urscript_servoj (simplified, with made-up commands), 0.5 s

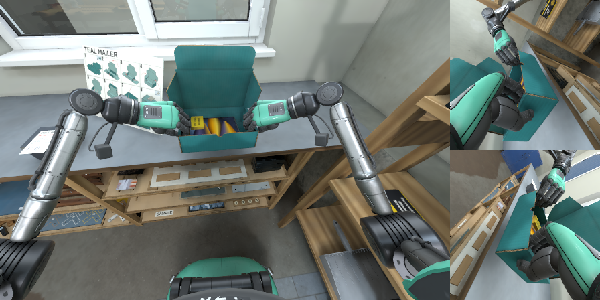R joints 35 31 -12 110 75 -82 -66, 517 -124 915, 41 20 -89, -6 98 19, 4, tips 15 34 123, 20 53 126, 4 55 126, -12 57 120, -27 55 109. L joints 34 34 -14 115 77 -77 -61, 503 106 930, 42 -22 -88, 4 97 -23, 5, tips 15 -34 124, 21 -55 123, 5 -53 125, -12 -54 121, -27 -55 109. Torso joints 211. Base. Head -4 40. Camera 155 -5 1255, 64 -5 -77, -6 -100 1
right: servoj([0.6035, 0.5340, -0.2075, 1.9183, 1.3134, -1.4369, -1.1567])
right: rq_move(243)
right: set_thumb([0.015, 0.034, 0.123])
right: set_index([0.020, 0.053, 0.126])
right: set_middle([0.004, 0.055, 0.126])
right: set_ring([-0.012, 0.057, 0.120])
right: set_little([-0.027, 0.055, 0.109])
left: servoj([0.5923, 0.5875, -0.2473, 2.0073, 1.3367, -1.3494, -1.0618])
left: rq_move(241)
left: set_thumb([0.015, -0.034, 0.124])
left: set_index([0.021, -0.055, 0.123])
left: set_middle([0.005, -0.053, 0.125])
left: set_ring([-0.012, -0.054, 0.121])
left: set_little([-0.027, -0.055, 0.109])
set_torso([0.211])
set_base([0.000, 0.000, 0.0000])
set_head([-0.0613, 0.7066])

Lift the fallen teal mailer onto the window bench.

right: servoj([0.4436, 0.4501, -0.1077, 1.8760, 1.3484, -1.2177, -1.4774])
right: rq_move(255)
right: set_thumb([0.021, 0.058, 0.113])
right: set_index([0.020, 0.042, 0.121])
right: set_middle([0.004, 0.048, 0.123])
right: set_ring([-0.011, 0.054, 0.118])
left: servoj([0.6389, 0.5956, -0.3226, 2.0401, 1.1680, -1.2775, -1.1630])
left: rq_move(254)
left: set_thumb([0.017, -0.056, 0.116])
left: set_index([0.020, -0.050, 0.120])
left: set_middle([0.005, -0.044, 0.121])
left: set_ring([-0.011, -0.045, 0.116])
left: set_little([-0.027, -0.055, 0.110])
